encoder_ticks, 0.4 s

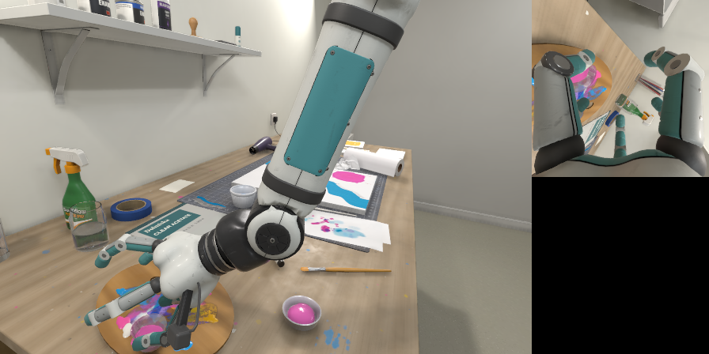R joints -20 52 110 0 -38 36, 696 231 97, 78 28 -56, 62 -40 67, 114, tips 0 -67 147, 61 -19 147, 38 52 147, -38 52 147, -62 -20 147. Torso joints 856. Camera 374 448 407, 42 -85 -33, -89 -45 4
1821,2639,3297,2053,1617,2452,114,0,-67,147,61,-19,147,38,52,147,-38,52,147,-62,-20,147,856

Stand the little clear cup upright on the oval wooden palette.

1822,2498,3358,2053,1770,2450,122,0,-70,146,66,-21,147,40,55,146,-40,55,147,-65,-21,147,856
